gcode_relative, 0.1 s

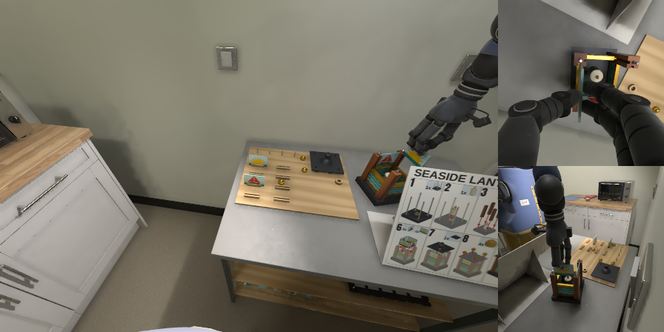R 808 -361 215, 0 7 -100, -44 90 6, 0, tips 0 -12 176, 15 9 178, -15 10 178. Base. Camera 135 19 611, 70 24 -68, 32 -95 -1

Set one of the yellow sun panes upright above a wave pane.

G91 G1 X0.7 Y0.6 Z-0.6 A-0.1 B0.3 C0.0 S0.0
